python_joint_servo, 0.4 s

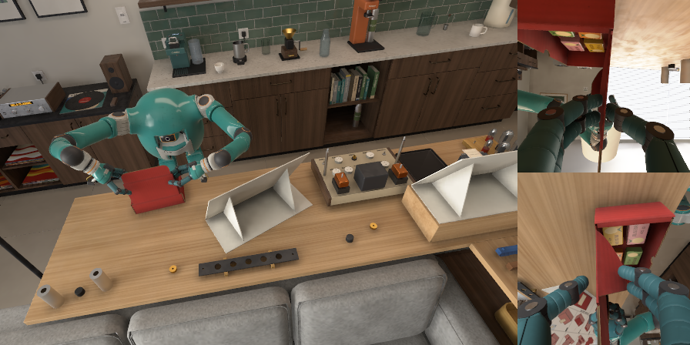R joints 128 71 -71 70 126 -88 -141, 611 -181 1025, 5 54 -84, -100 8 0, 41, tips 0 -27 145, 12 25 146, -12 37 147. L joints 101 48 -39 69 -48 67 32, 624 -12 1014, -6 -96 -26, 100 -6 0, 0, tips 0 9 144, 12 -8 145, -12 -10 145. Torso joints 326. Base. Camera 1585 132 1854, -71 17 -68, 30 95 -7
right.servo_j([2.240, 1.237, -1.242, 1.225, 2.200, -1.542, -2.456])
right.gripper.move(0.041)
right.move_thumb(0.000, -0.027, 0.145)
right.move_index(0.012, 0.025, 0.146)
right.move_middle(-0.012, 0.037, 0.147)
left.servo_j([1.760, 0.841, -0.674, 1.208, -0.843, 1.175, 0.550])
left.gripper.move(0.000)
left.move_thumb(0.000, 0.009, 0.144)
left.move_index(0.012, -0.008, 0.145)
left.move_middle(-0.012, -0.010, 0.145)
torso.move(0.326)
base.move(0.000, 0.000, 0.000)

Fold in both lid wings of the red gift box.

right.servo_j([2.242, 1.227, -1.236, 1.184, 2.204, -1.576, -2.497])
right.gripper.move(0.039)
right.move_index(0.012, 0.025, 0.147)
right.move_middle(-0.012, 0.032, 0.147)
left.servo_j([1.760, 0.840, -0.674, 1.209, -0.843, 1.174, 0.550])
left.move_thumb(0.000, -0.003, 0.138)
left.move_index(0.012, 0.005, 0.139)
left.move_middle(-0.012, -0.002, 0.142)
